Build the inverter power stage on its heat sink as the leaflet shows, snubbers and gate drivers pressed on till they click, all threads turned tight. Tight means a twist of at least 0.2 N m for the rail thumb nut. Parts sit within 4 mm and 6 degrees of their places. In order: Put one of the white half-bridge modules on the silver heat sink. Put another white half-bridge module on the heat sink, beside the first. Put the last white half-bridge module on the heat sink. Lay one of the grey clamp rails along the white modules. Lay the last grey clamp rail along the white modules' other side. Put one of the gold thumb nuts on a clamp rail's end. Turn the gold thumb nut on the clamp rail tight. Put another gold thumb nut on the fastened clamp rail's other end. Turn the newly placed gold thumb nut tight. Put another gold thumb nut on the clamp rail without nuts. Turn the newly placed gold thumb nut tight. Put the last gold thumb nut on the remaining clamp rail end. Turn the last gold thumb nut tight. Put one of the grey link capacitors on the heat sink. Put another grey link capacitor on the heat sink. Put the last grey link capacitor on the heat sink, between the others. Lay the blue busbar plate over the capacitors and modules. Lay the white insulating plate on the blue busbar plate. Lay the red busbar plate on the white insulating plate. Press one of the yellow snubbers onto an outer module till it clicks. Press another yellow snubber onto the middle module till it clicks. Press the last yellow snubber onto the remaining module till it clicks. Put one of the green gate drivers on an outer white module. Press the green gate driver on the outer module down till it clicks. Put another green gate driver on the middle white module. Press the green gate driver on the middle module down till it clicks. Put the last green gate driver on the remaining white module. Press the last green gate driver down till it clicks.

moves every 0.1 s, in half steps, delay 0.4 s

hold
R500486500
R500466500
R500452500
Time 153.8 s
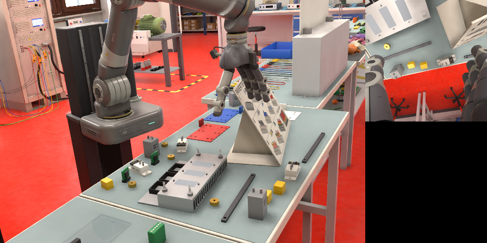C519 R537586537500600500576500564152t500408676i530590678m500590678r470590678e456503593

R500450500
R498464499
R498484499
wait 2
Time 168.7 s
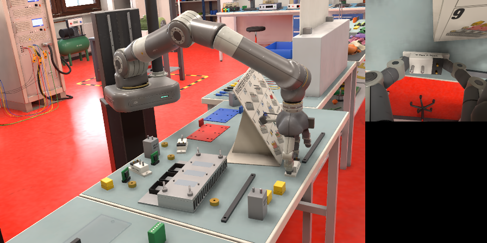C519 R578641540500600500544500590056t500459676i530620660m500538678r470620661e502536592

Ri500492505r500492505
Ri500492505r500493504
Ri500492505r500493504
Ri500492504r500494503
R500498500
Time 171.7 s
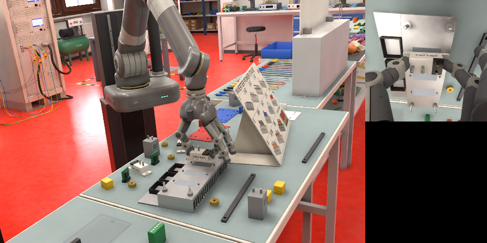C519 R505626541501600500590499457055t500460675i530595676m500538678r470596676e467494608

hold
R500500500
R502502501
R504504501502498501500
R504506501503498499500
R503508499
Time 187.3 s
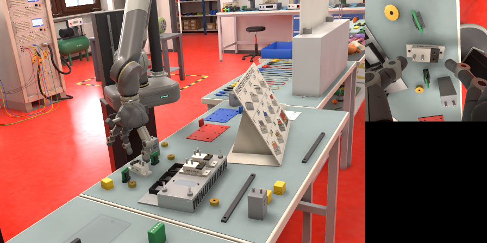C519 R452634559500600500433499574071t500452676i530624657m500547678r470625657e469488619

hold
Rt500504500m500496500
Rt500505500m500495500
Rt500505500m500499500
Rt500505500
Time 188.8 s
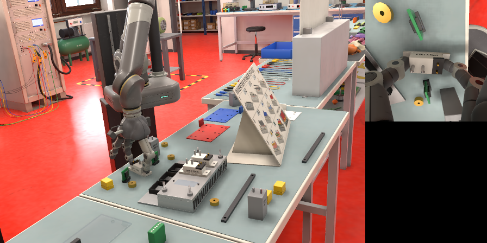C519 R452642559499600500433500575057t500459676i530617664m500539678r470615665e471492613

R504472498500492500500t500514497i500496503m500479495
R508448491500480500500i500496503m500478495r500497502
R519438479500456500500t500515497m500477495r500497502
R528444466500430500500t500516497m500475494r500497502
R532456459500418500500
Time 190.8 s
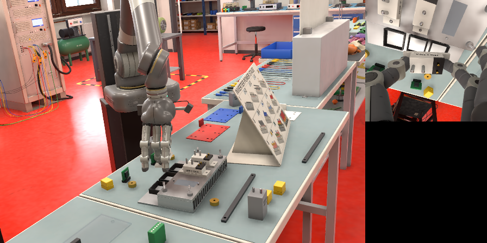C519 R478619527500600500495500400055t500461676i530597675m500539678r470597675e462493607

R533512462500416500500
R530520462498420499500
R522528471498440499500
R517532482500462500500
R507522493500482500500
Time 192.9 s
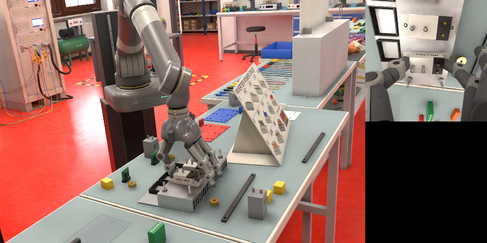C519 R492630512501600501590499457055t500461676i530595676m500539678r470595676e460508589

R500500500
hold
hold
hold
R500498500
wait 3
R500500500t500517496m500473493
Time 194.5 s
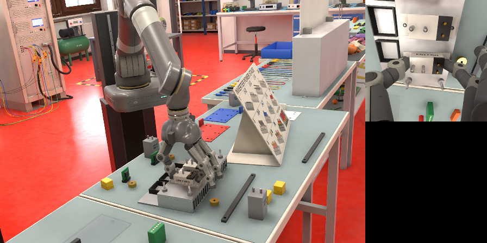C519 R492630512501600500590499457059t500459676i530595676m500541678r470595676e460509589

Ri500516490m500504501r500516490
R502502501i500515490m500505501r500515489
R502494501i500513491r500512491
R502472501i500508493r500508493
R500450500i500504496m500499500r500504497
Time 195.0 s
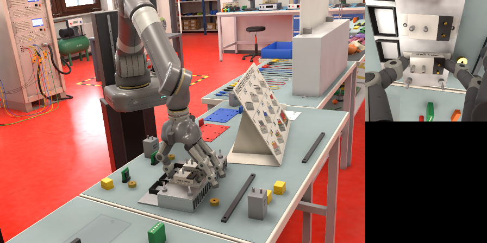C519 R492630512501600501590499457066t500454676i530607670m500543677r470607670e460509589

R500438500
R500446500m500497500
R500468500
hold
hold
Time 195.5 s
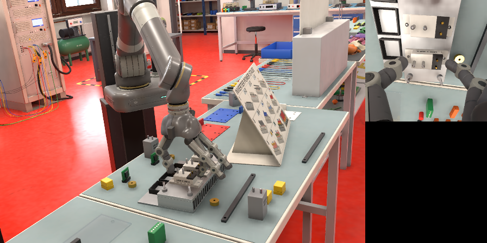C519 R492623512501600501590499457070t500453676i530624658m500547678r470624657e459505592

hold
R500500500
Rm500501500
Rt500492503i500495505m500508502r500495505
Rt500476505i500484512m500522503r500483512
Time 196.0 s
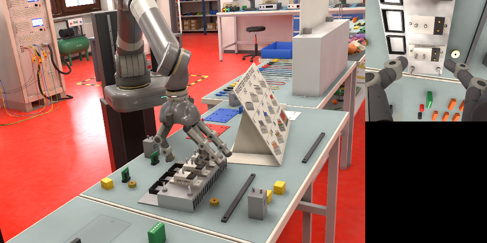C519 R492617512501600501590500457068t500453676i530624657m500545678r470625657e459503593

Rt500463502i500473518m500536501r500474517
Rt500467499i500472516m500535498r500478513
Rt500479497r500489505
Rt500488497m500511497
Rt500493497r500504497
Rt500495498m500502499
R502496501500504500500t500502499i500494500m500495500r500496498
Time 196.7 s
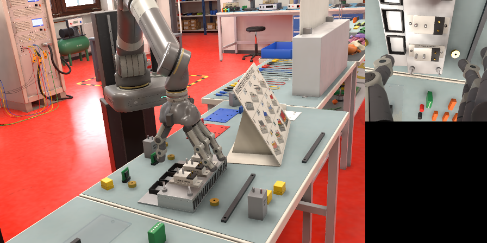C519 R492617512501600501590500457144t500417679i530596676m500584680r470594679e459503593

R509484501500518500500t500511499i500487500m500488500r500489497
R518474502500534500500i500489500m500488500
R527478503500556500500t500509499i500489499m500489499r500495497
R535488505500572500500t500507500i500489500m500489500r500491499
R541496503500580500500t500507500i500489500m500489500r500488500
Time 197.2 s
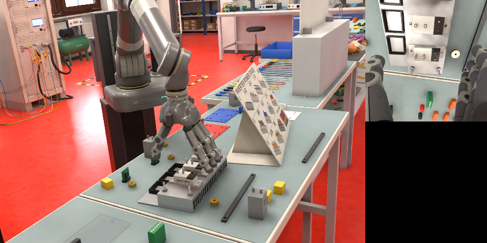C519 R492616512501600501589500454152t500411676i530586679m500586678r470586681e460503594

R541500503499582502500t500507500i500488500m500488500r500488500
R540504505499584502500t500507500i500489500m500488500r500488500
R542506506500584500500t500508500i500488500m500488500r500488500
R542508506500582500500t500508500i500488500m500488500r500488500
R540510505500582500500t500509500i500488500m500488500r500488500
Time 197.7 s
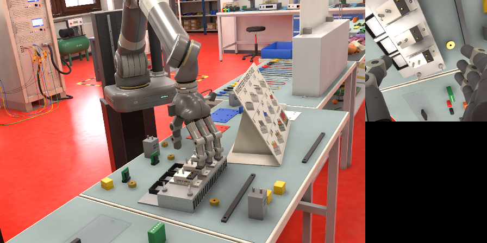C519 R501612513501600500545500410118t500425676i530567678m500567678r470568678e469503597

R540512505500584500500t500510500i500488500m500488500r500488500
R543514505500584500500t500511500i500488500m500488500r500488500
R543516505500584500500t500511500i500488500m500488500r500488500
R540520505499582502500t500511500i500488500m500488500r500488500
R540520505499582502500t500511500i500488500m500488500r500488500
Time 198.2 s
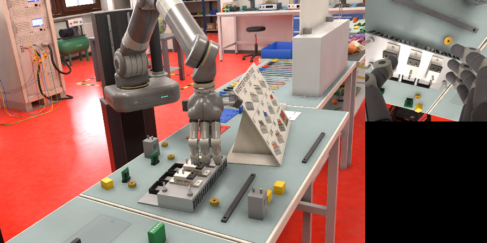C519 R513614515501600500465500406089t500436676i530549678m500548678r470550678e480507599

R542524506500584500500t500511500i500488500m500488500r500488500
R543528505500584500500t500512500i500489500m500490500r500488500
R541532503500584500500t500512500i500494500m500495500r500495500
R538538504498580499500t500513500i500496500m500496500r500495500
R535546505498574499500t500513499m500498500
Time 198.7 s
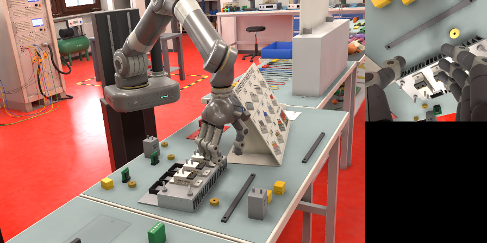C519 R524620516500600500408500461055t500452676i530531678m500530678r470532678e493514601

R527550503500556500500t500506500r500499500
R518548502500534500500t500507498i500496499m500496499r500496499
R507528500498516499500t500504500i500499500m500499500r500499500
Rt500505500m500501500
R499498502t500504499i500499500m500499500r500498500
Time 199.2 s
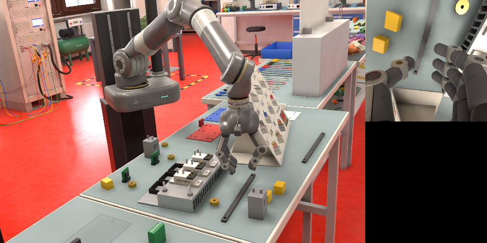C519 R535630517500600501406500535029t500469676i530522678m500522678r470522678e504524602

Rt500512496i500495498m500494498r500494498
R500504500t500499500i500500499m500501500r500501500
R498520499t500500501i500500499m500500501r500501500
R498534499i500503501m500503501r500503501
R500538500
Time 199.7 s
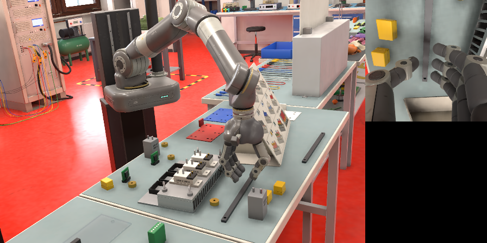C519 R537636517500600500411500545021t500476675i530520678m500520678r470520678e505526602

R500530500
R499518502
R500504500
hold
Rt500504500i500496500m500495500r500496500
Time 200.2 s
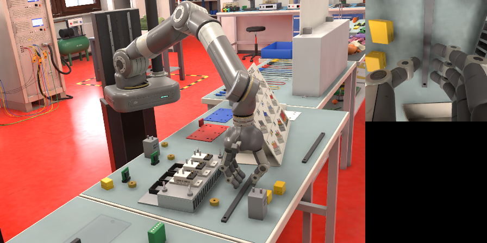C519 R537643517500600500411500545020t500477675i530520678m500520678r470520678e506530600

hold
Ri500496500r500496500
Rt500504500i500496500m500495500r500496500
Ri500496500r500496500
Rt500504500i500495500m500495500r500496500
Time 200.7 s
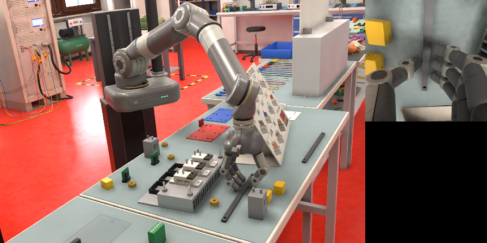C519 R537644517500600500411500545014t500480675i530518678m500517678r470518678e506530600

Rt500499500i500499500m500501500r500495500
Rt500499500i500501500m500501500r500495500
Rt500502499i500498499m500498499r500500499
Rt500505498m500497499r500500499
hold
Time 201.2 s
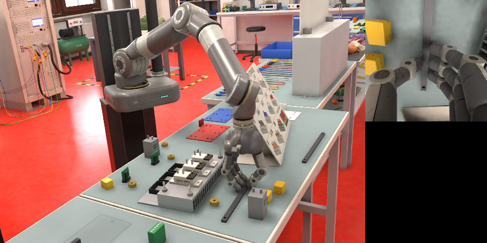C519 R537643517500600500411500545009t500482676i530514678m500514678r470513678e506530600

Rt500504499
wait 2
R511504505502504501500
R523504508502510501500
R534504513500512500500
R538504516500514500500
R539504514500514500500
R539504514500514500500
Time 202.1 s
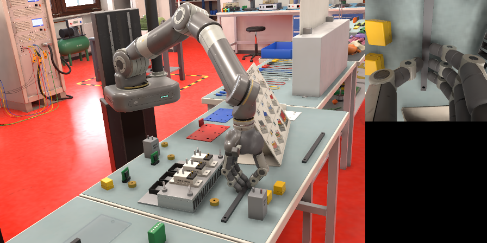C519 R538644518500600500412500547007t500483675i530514678m500513678r470514678e508531601

R539504514500514500500
R539504514500512500500
R539504514502512501500
R539504514500512500500
R539504514500512500500
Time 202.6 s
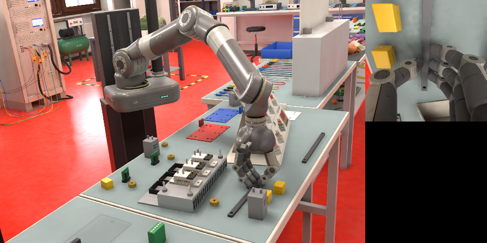C519 R548644521500600500419500558007t500483675i530513678m500513678r470514678e512534604

R540504515501512498500m500497499r500497499
R534504513501510498500
R528504512500506500500
R519504508
R508504503500502500500
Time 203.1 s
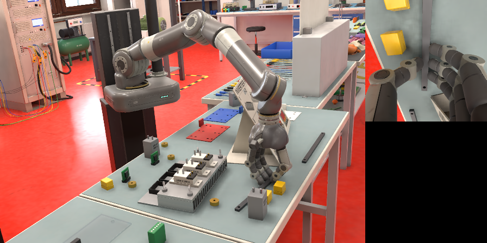C519 R558643524500600500426500567007t500483675i530513678m500513678r470514678e516539606

hold
hold
R500500500
hold
hold
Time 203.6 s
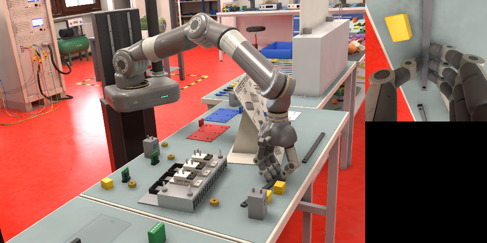C519 R563644526500600500429500570007t500483675i530513678m500513678r470514678e517541607

hold
Rt500502500r500498500
R500502500t500501500i500499500m500499500r500499500
R499504502t500499500i500501500m500501500r500501500
Rt500498500i500502500m500502500r500502500
Rt500497500i500504500m500504500r500504500
Rt500495500i500505500m500505500r500505500
hold
Rt500495500i500503500m500503500r500504500
Rt500496500m500502500r500503500
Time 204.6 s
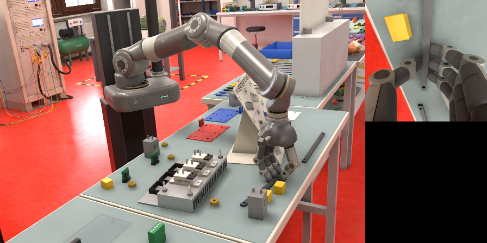C519 R563643526500600500429500570009t500482675i530515678m500515678r470515678e517540607

Rt500496500i500502500m500502500
R500500500r500502500
R498486499t500498501
R498470499t500497501i500502501m500502501r500502501
R500462500t500501500i500499500m500499500r500499500
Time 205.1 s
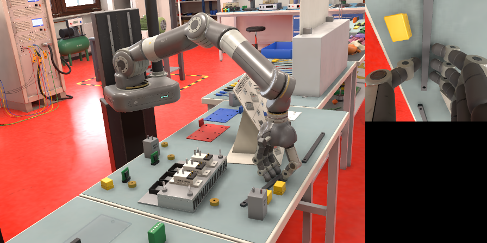C519 R563644526500600500429500570018t500477675i530519677m500519677r470519677e517541607

R500464500t500501500i500501500m500501500r500500501
R500476500i500499500m500499500r500499500
R500490500t500503500i500499500m500499500r500499500
Rt500500501i500501500m500501500r500500499
Rt500501500r500501500
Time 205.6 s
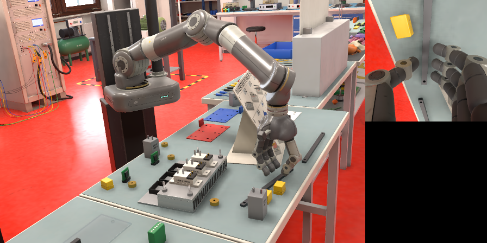C519 R563636526500600500429500570022t500475675i530520678m500520678r470521678e516537608

Rr500501500
Rt500501500
Rt500499501i500503501m500502501r500503501
Rt500488505i500521505m500515505r500521505
Rt500460507i500555504m500536506r500555504
Rt500442502i500583488m500549504r500583488
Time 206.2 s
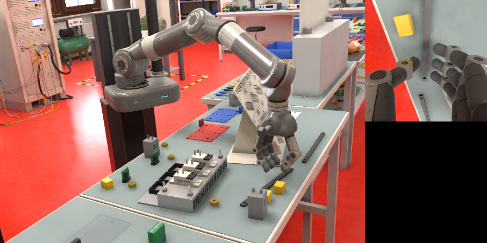C519 R563635526500600500429500570021t500477676i530521678m500521678r470521678e516537608

Rt500450497i500570481m500543498r500570481
Rt500465493i500540482m500527495
Ri500516490m500521494r500516490
Rt500490497i500513489r500514489
Ri500511491
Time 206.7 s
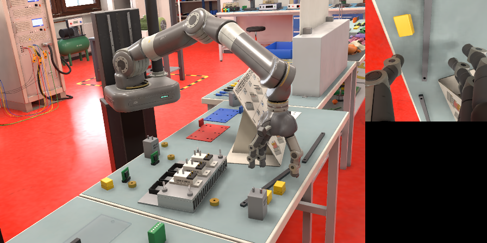C519 R563635526500600500429500570120t500427682i530601674m500570684r470601674e516537608

R495496497t500504499m500495499
R485488487t500511499m500489499
R477492480m500489499
R481518482t500509499m500489500
R489534488t500507499m500488500
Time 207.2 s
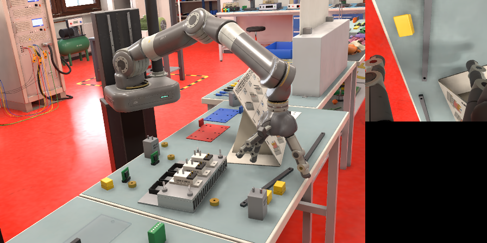C519 R563635526500600500429500570152t500410677i530624657m500588679r470624658e516536608

R494522494t500507500m500488500
Rt500507500m500489500
R500498500t500507500m500488500
Rt500508500m500488500
Rt500508500m500488500
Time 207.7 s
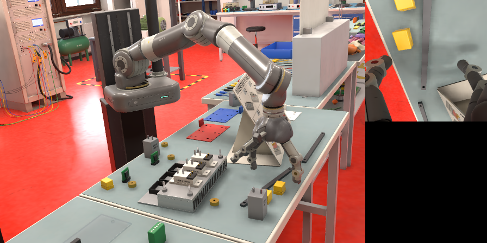C519 R559639522500600500429500570119t500425676i530625656m500568678r470625657e515538605

Rt500509500m500488498
Rt500509499m500488492
Rt500509500m500488487
Rt500510500m500488485
Rt500510500m500489490
